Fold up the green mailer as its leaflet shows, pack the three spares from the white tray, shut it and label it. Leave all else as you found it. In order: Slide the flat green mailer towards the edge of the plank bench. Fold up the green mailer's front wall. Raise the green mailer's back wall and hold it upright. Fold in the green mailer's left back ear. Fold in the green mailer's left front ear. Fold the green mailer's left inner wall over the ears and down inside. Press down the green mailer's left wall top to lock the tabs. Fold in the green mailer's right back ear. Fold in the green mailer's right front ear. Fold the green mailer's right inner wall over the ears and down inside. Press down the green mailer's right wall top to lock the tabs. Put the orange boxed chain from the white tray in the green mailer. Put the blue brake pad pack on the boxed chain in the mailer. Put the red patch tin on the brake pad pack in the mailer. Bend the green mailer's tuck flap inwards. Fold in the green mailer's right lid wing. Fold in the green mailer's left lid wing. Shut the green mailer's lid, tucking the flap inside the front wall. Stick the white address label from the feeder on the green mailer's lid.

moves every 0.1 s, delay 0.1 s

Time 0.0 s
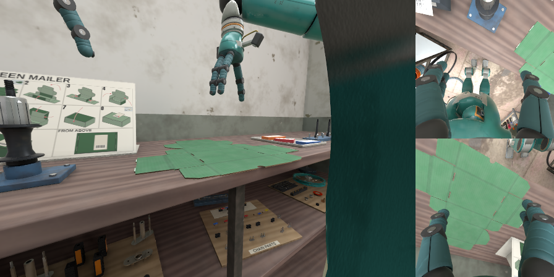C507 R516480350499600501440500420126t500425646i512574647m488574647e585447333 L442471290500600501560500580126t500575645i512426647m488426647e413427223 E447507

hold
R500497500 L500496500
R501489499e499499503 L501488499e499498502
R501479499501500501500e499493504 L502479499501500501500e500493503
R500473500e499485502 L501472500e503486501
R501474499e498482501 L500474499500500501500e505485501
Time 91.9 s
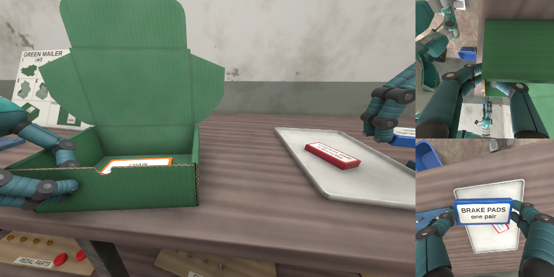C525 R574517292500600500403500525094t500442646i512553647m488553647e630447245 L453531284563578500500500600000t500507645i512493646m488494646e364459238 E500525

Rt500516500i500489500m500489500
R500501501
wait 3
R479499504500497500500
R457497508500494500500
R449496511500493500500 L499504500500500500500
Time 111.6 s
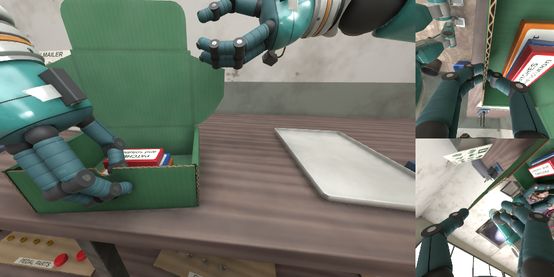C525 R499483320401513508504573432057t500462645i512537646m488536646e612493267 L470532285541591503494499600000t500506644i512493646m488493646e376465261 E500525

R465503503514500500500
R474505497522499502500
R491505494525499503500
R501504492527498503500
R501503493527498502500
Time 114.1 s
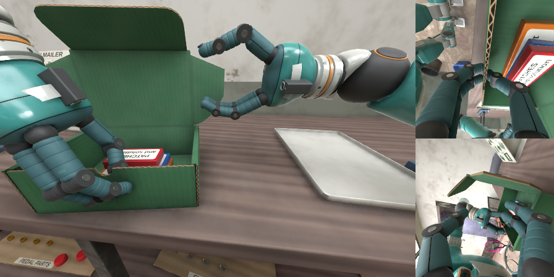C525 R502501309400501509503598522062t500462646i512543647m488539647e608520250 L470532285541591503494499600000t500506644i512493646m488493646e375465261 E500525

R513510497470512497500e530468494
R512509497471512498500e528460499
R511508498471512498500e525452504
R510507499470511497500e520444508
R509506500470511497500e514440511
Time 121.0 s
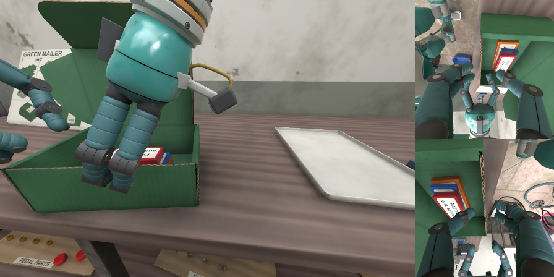C525 R474525285457590498506500400032t500475646i512524647m488524647e574461292 L447513286554584510492493599044t500531645i512470647m488471647e364449233 E500525

R492519499t500506500i500494500m500494500 L450495507508498485500
R494515500t500506500i500494500m500494500 L452496513508496486500
R497508500t500506500i500494500m500494500 L457497524507494487500
R499502500t500506500i500494500m500494500 L462499533505492488500
Rt500506500i500494500m500494500 L466500537504491489500
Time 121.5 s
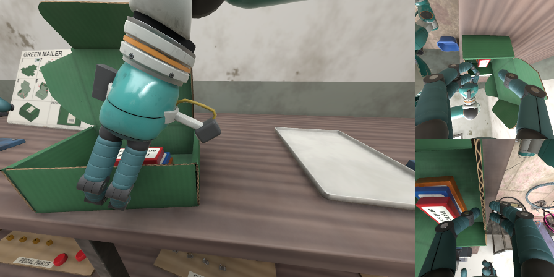C525 R471531285456590498506500400014t500484646i512515647m488515647e570466293 L422510294572564526481483597050t500534646i512467647m488467647e364439214 E500525

Rt500506500i500494500m500494500 L474501530504492492500
Rt500506500i500494500m500494500 L487501515
Rt500506499i500494499m500493499
Rt500504498i500496498m500496498
Rt500513493i500490495m500490495 L503501510
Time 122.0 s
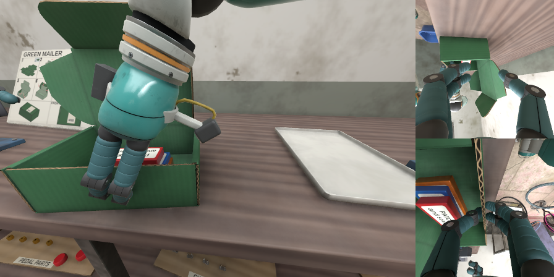C525 R471531284456590498506500400000t500491646i512508647m488508647e570466293 L413510305575556534471482594050t500534646i512467647m488467647e363443218 E500525

Rt500521488i500484492m500484492 L507504532
Rt500523486i500482491m500482491 L518506541
L534505529e502513529
R500502500t500522487m500482491 L536503506500499500500e502503513
R500507500 L522501483e500493492
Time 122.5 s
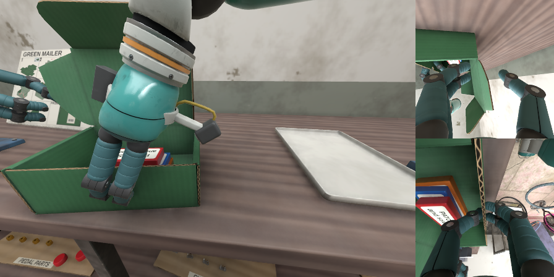C525 R471532284456590498506500400000t500493645i512507646m488507646e570467292 L423512318575556534471482594050t500534646i512467647m488467647e363450230 E500525

R500510499 L508503470
L505499469
R501509499 L511500471
L520498474
L528496480
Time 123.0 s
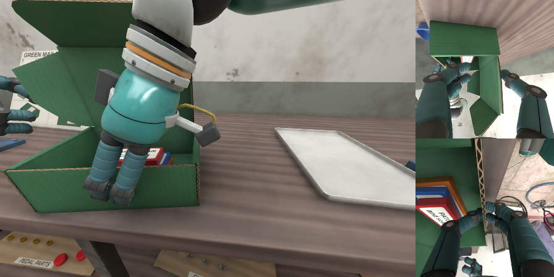C525 R471532285455589498506501400000t500493644i512507646m488507646e570467293 L430513304575556535470482594053t500537646i512467647m488467647e363446222 E500525

L534494488t500497499
L535494498t500496499
L533496508
L528499517t500496500
L521500524
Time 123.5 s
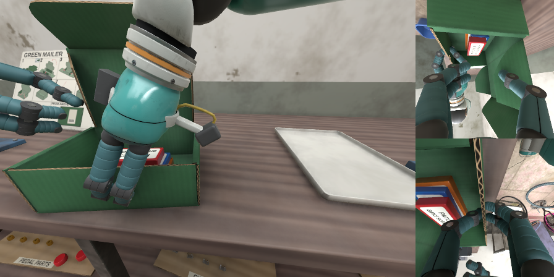C525 R471532285455589498506501400000t500493644i512507646m488507646e570467293 L447510301575556535470482594049t500533645i512467647m488467647e363446225 E500525

L513500528
L506500529t500501501
L501500524t500503501
L499500513
L497500495t500505501
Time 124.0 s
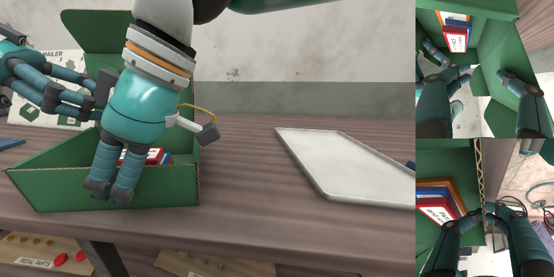C525 R471532285455589498506501400000t500493644i512507646m488507646e570467293 L452510314575556534470482594046t500530645i512467647m488467647e365452238 E500525

L493499473t500506501
L484500461t500506500
L471500467
L461501481
L454500496t500499500
